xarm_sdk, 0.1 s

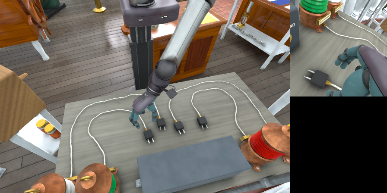R 585 -103 922, 29 5 -96, 15 -99 0, 54, tips 15 12 124, 24 81 125, 6 82 125, -10 40 66, -22 39 59. Base. Camera 884 -147 1477, -61 10 -78, 20 98 -4
arm.set_servo_cartesian([585.3, -103.3, 921.8, -179.9, -17.1, 8.6])
arm.set_gripper_position(482)
arm.move_thumb(15.1, 12.2, 124.4)
arm.move_index(23.7, 81.4, 125.4)
arm.move_middle(6.3, 81.9, 124.9)
arm.move_ring(-10.2, 39.7, 65.6)
arm.move_little(-21.7, 39.2, 59.5)
base.move(0.0, 0.0, 0.0)

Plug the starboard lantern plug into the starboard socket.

arm.set_servo_cartesian([588.1, -102.2, 918.8, -180.0, -17.2, 8.2])
arm.set_gripper_position(484)
arm.move_thumb(15.2, 12.7, 124.4)
arm.move_index(23.8, 80.9, 125.4)
arm.move_middle(6.3, 82.0, 124.9)
arm.move_ring(-10.2, 39.8, 65.3)
arm.move_little(-21.4, 39.2, 59.8)
base.move(-0.1, -0.1, 0.0)
